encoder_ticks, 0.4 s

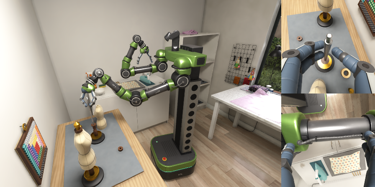R joints 2 79 131 1 110 -1, 252 -230 1283, 0 0 -100, 100 0 0, 126, tips 0 -75 146, 12 74 147, -12 74 147. L joints -9 63 75 -35 -90 151, 770 279 1151, 5 70 -72, 100 -8 0, 13, tips 0 15 145, 12 -14 146, -12 -14 147. Torso joints 485. Base. Camera 575 1137 1599, -17 -89 -43, -98 21 -5
2071,2944,3540,2064,3302,2037,126,0,-75,146,12,74,147,-12,74,147,1950,2759,2899,1645,1028,3772,13,0,15,145,12,-14,146,-12,-14,147,485,0,0,2048

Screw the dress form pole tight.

2071,2945,3540,2064,3301,2036,126,0,-75,146,12,74,147,-12,74,147,1937,2850,2690,1494,1013,3963,13,0,16,146,12,-15,147,-12,-14,147,485,0,0,2048
